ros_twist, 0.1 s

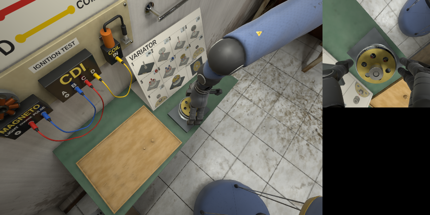R 703 -188 71, 1 0 -100, -64 77 0, 125, tips 0 -74 177, 15 73 178, -15 73 178. Base. Camera 643 140 750, 22 -32 -92, -77 -64 4

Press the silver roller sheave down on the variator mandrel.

twist: {linear: {x: 0.000, y: 0.000, z: 0.000}, angular: {x: 0.00, y: 0.00, z: 0.00}}
gripper: {position: 0.102}
thumb: {thumb_x: 0.000, thumb_y: 0.000, thumb_z: 0.000}
index: {index_x: 0.000, index_y: -0.013, index_z: 0.000}
middle: {middle_x: 0.000, middle_y: -0.016, middle_z: 0.000}
cmd_vel: {linear: {x: 0.000, y: 0.000}, angular: {z: 0.00}}
